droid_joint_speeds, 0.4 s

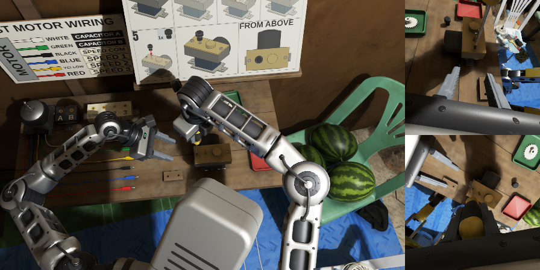R joints 115 0 -95 66 -66 95 7, 455 51 1011, 1 1 -100, 85 -52 1, 29. L joints 55 56 -50 108 -75 68 -42, 441 131 887, 9 -73 -68, -99 -13 0, 46. Torso joints 302. Base. Camera 77 -43 1860, 40 8 -91, 20 -98 0

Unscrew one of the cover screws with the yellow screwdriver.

[-0.12, -0.01, 0.18, -0.05, -0.15, 0.13, -2.24, 0.83, 0.00, 0.00, 0.00, 0.00, 0.00, 0.00, 0.00, 0.59, -0.001, 0.000, 0.000, 0.000]
